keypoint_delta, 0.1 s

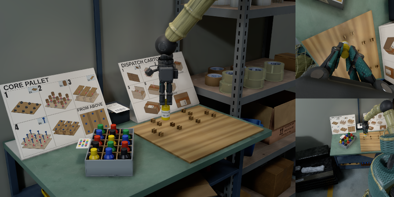R 73 499 1414, 1 100 0, -2 0 100, 19. Base. Camera 670, 0 33 94, 100 0 0

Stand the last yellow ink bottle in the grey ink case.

R453497476498501504498501495 B500500500
